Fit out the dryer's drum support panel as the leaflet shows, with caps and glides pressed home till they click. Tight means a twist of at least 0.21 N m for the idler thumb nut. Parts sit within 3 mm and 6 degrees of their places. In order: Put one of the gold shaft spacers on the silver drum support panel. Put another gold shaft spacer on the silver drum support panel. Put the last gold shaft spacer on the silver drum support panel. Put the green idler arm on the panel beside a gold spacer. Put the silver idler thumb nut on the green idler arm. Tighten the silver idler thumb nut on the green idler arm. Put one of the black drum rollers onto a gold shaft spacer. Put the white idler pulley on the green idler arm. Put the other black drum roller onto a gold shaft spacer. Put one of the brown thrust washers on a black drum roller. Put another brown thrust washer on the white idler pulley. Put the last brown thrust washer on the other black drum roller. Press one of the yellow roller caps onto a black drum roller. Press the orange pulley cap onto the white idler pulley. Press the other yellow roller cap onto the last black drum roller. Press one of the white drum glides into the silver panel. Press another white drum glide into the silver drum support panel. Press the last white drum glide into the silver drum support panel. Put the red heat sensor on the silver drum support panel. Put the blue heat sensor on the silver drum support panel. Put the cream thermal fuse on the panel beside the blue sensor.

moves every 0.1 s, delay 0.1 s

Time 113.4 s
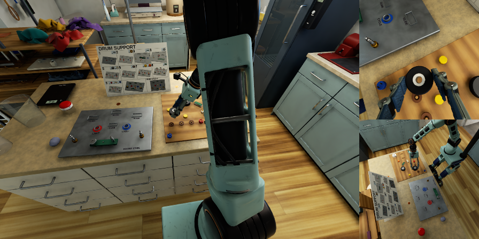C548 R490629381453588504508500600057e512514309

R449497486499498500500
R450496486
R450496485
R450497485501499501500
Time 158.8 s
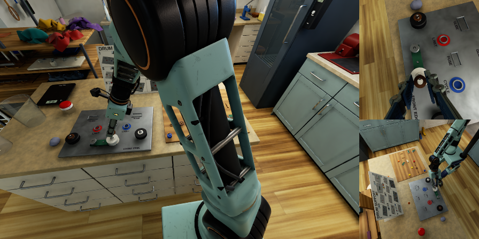C548 R423623344454588493486500599027e496510291

R497505499
hold
hold
R501500500
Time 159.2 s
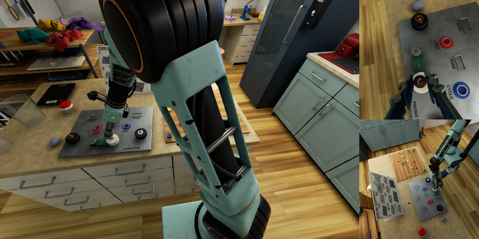C548 R421625343453588493486500599027e495511291

R501502500
R500505500
R500506500
R500506500
R500506500
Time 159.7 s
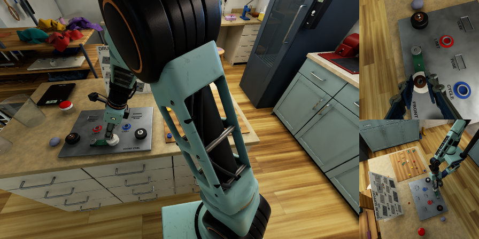C548 R421627343453588493486500599027e494511292

R500506500
R500505500
R500505500
R500505500
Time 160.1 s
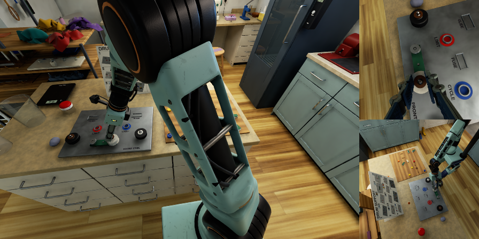C548 R421629343453588493486500599027e493512293

R500505500
R501503500
hold
hold
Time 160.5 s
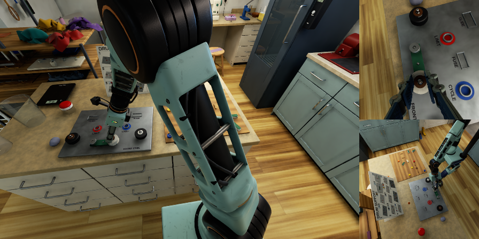C548 R421631343453588493486500599027e493513294

R500500500500500500510
hold
hold
hold
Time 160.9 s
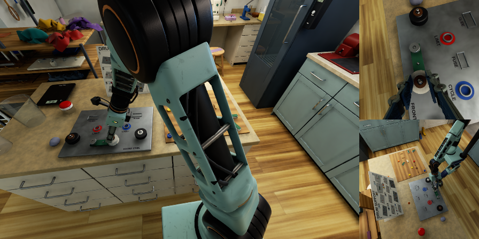C548 R421631343453588493486500599036e493513294

R500500500500500500505
R500495500
R502486501
R513482505
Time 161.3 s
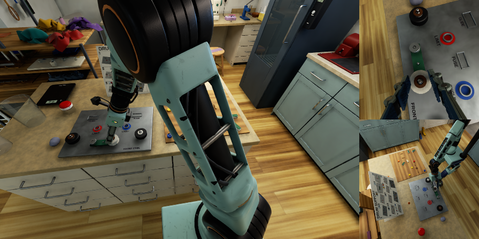C548 R421631343453588493486500599042e493512294

R530483512
R543490518
R548497521
R548502520
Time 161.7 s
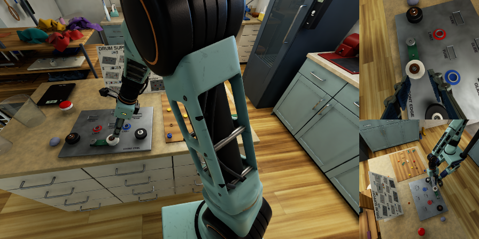C548 R432624348453588494487500599042e500509292

R549503520
R550503520
R549503520
R549504521
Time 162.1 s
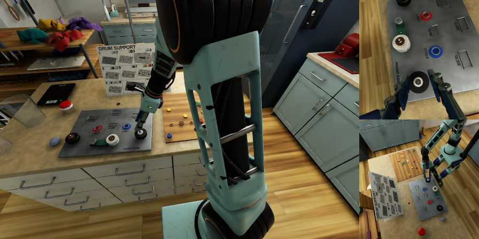C548 R454625357453588493486500599042e507508296

R549504521
R550503520
R549503520e507507515
R547504520
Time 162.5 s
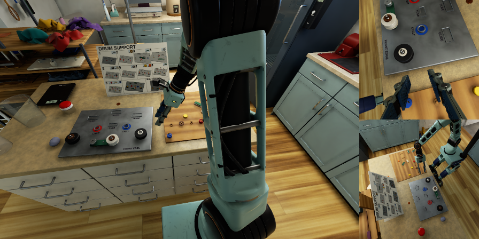C548 R476626366453588493486500599042e512510302

R543505518
R537506515
R529509512
R519510508
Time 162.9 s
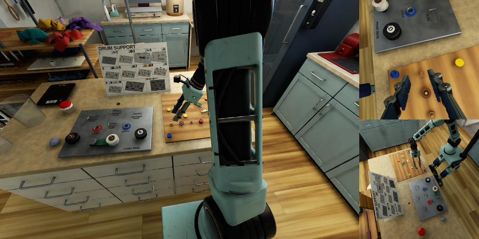C548 R495628374453588493486500599042e516514310

R510510504
R503507502
hold
hold
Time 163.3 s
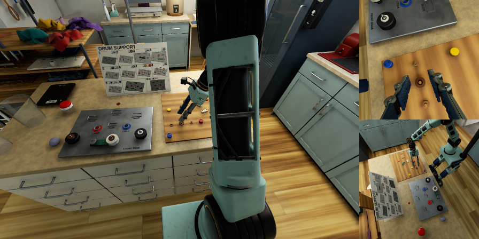C548 R501632377453588493486500599042e517517314

R500501499
R501504499
R501507499
R500513498
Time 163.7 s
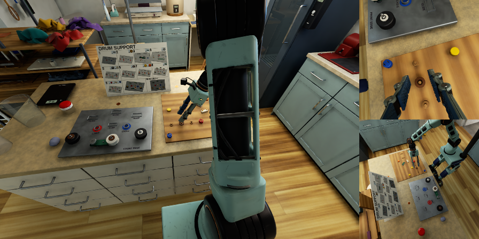C548 R501633377453588493486500599042e517517315

R500517497
R500517497
R500514499
R500509500
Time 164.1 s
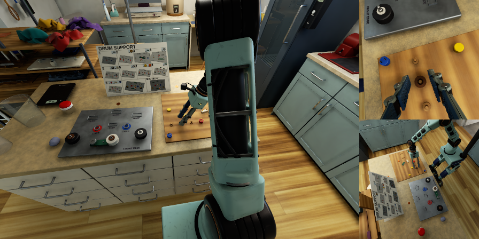C548 R501639376453588493486500599042e517519317

R500505500
hold
R500501500
R500500500500500500481
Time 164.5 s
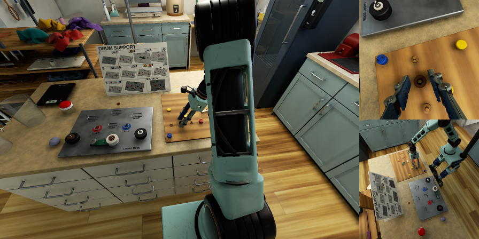C548 R501642375453588493486500599042e517520319

hold
hold
hold
hold
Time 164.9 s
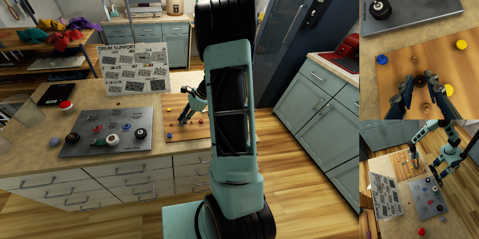C548 R501642375453588493486500599027e517520319

hold
R500500500500500500494
hold
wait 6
R500493500
